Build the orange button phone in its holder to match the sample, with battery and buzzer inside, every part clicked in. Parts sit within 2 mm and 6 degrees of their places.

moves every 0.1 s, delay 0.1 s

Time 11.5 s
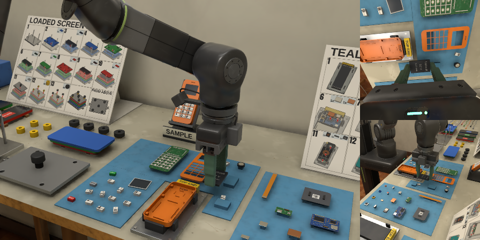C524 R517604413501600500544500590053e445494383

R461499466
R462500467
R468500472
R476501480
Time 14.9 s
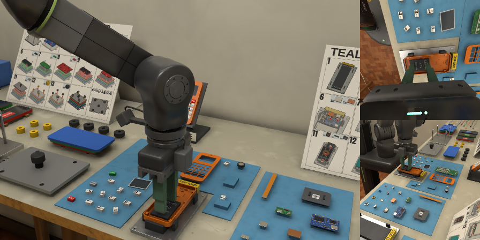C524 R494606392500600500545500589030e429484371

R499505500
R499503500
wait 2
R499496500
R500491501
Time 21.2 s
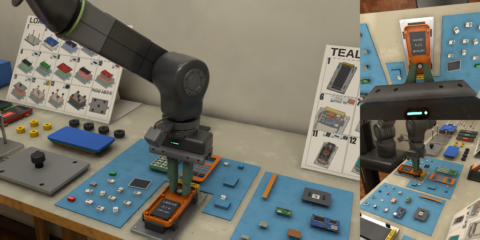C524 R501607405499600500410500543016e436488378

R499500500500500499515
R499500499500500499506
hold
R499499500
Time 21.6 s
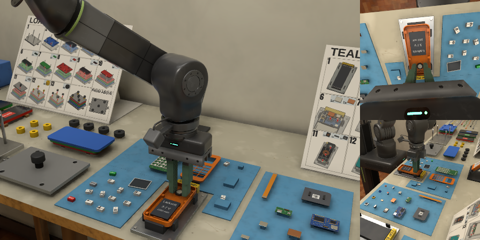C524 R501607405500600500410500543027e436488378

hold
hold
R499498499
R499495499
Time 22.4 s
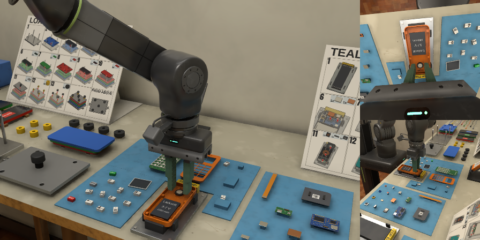C524 R501606405500600500410500543022e435488378

hold
hold
hold
hold
hold
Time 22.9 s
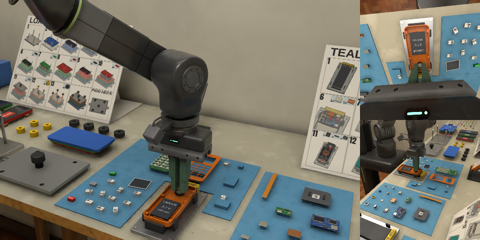C524 R501606405500600500410500543000e435488378

R499500499
R499504499
R499507500
R499505500
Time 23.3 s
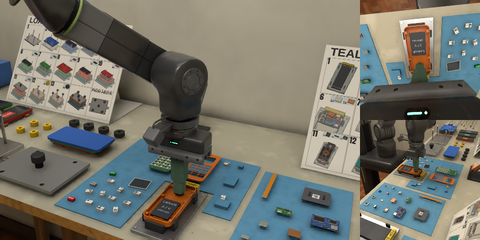C524 R500607405500600500410500543000e435488378

hold
hold
R499496500
R499490502
R498489511
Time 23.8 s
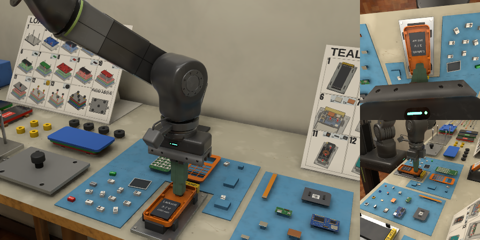C524 R500607405500600500410500543000e435488378

R496494521500500500540
R495498534500500500540
R494498542500500500540
R492500545500500500540
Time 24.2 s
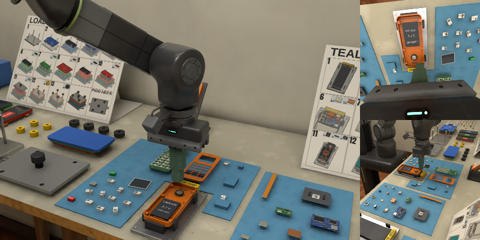C524 R499604414500600500410500544000e434488381

R492503545501501500540
R493505545501501500525
R493506544
R494506537
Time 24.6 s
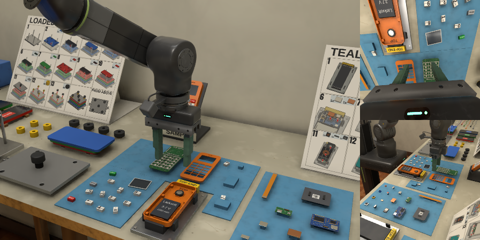C524 R497605434500600500410500544059e435492391

R495506527
R497503513
hold
hold
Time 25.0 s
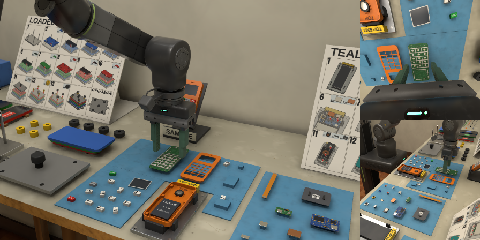C524 R495608447500600500410500544059e436496398

hold
R500505500
R500510500
R500508500
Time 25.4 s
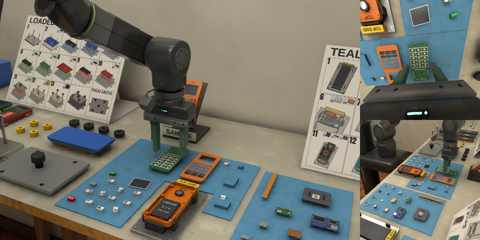C524 R495609447500600500410500544059e436496399

R499503500
hold
hold
R499499499500500500487
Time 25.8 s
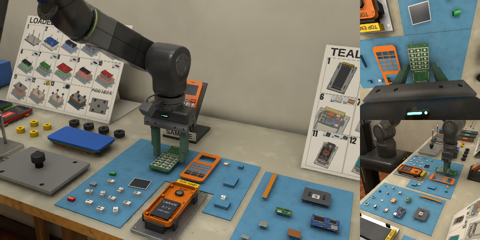C524 R495611447500600500410500544059e437497400

hold
hold
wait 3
R500499500500500500493
R500495499
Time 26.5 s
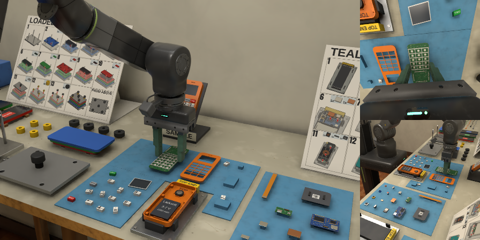C524 R495611447500600500410500544049e437497400

R499490497
R499489489500500500504
R500491479
R501489467
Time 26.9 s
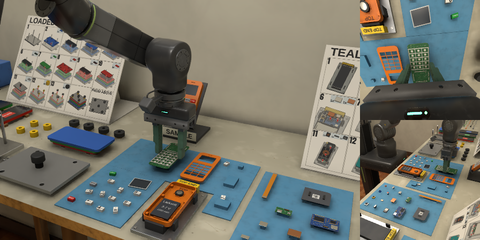C524 R495608445500600500410500544049e436496398

R501488458
R500490455
R500493456
R501497456
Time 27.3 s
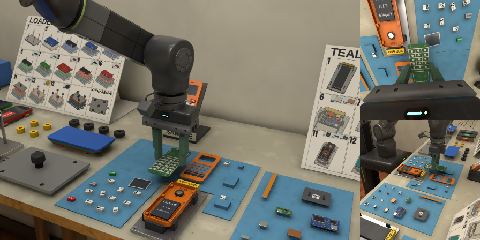C524 R496604428500600501410500544049e433490387

R501499455
R500501455
R500501457
R500501465
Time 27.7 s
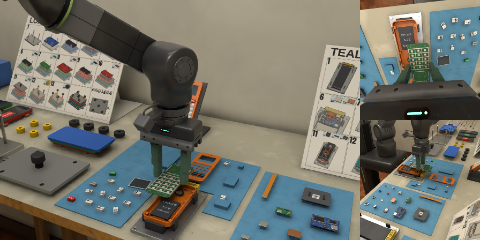C524 R496603409500600501410499544049e431486377

R500501474
R500501486
hold
R499499500
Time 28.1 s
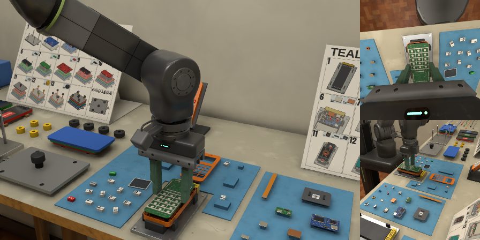C524 R497604397500600500410500544049e431485373

hold
hold
R499502500
R500504500
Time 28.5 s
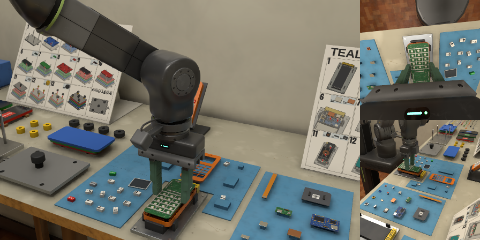C524 R497604397500600500410500544049e431485373

R500504500
R499502500
R498501500
R499501500501499499514
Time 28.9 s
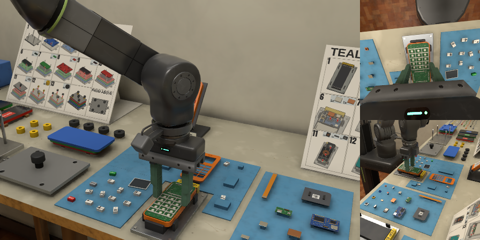C524 R497606397500600500410500544049e432486373

R499500500501499500507
R499499500500500500500
hold
hold
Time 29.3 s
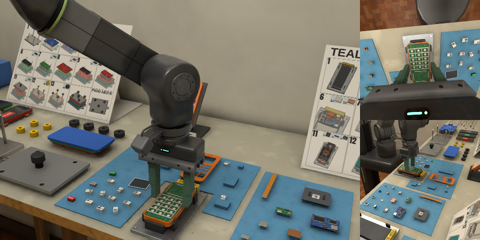C524 R497606397500600501410500544056e432486373

R499497499
R499494499
R499494499499500500500
R499496500
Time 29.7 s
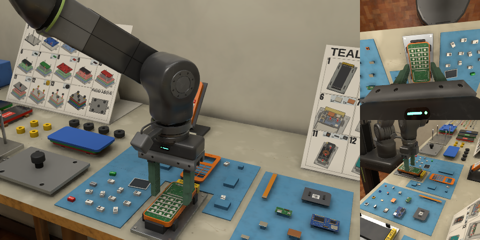C524 R497605397500600501410500544056e431485373

hold
hold
R500499500500500500482
hold
hold
